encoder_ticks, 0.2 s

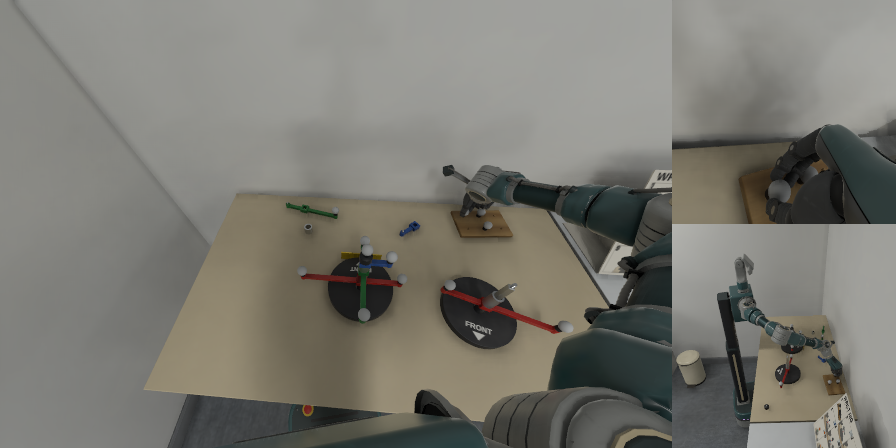R joints 89 65 -120 77 52 -51 90, 574 -515 47, 0 0 -100, 61 -80 0, 16, tips 15 30 124, 24 60 126, 6 63 125, -9 41 57, -21 41 52. Torso joints 796. Base. Head -8 52. Camera 129 -17 630, 61 -8 -79, -14 -99 0
3057,2791,688,2929,2641,1472,3067,16,15,30,124,24,60,126,6,63,125,-9,41,57,-21,41,52,796,0,0,2048,1957,2639

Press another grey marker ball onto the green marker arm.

3081,2840,698,3072,2584,1404,3109,2,18,57,113,21,45,120,5,49,119,-10,42,57,-21,42,51,796,0,0,2048,1958,2639
